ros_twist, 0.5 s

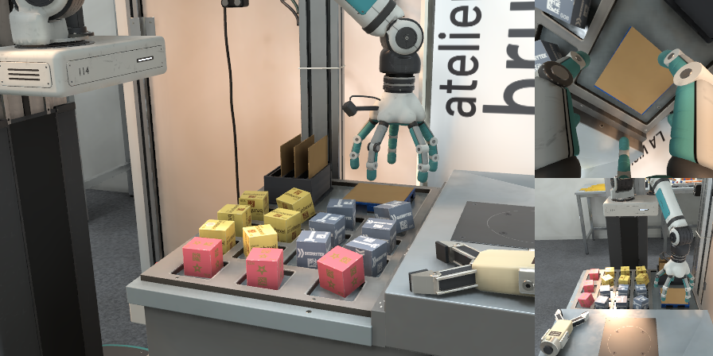R 637 283 84, -2 -5 -100, 29 96 -6, 143, tips 0 -79 147, 76 -25 147, 47 65 147, -47 65 147, -76 -25 147. Base. Camera 978 -974 446, -43 86 -28, 90 43 -4

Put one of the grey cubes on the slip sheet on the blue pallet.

twist: {linear: {x: -0.058, y: -0.145, z: 0.018}, angular: {x: 0.06, y: -0.02, z: 0.49}}
gripper: {position: 0.110}
thumb: {thumb_x: 0.000, thumb_y: 0.017, thumb_z: 0.000}
index: {index_x: -0.032, index_y: 0.011, index_z: 0.000}
middle: {middle_x: -0.021, middle_y: -0.027, middle_z: 0.000}
ring: {ring_x: 0.018, ring_y: -0.027, ring_z: 0.000}
little: {little_x: 0.032, little_y: 0.009, little_z: 0.000}
cmd_vel: {linear: {x: 0.000, y: 0.000}, angular: {z: 0.000}}
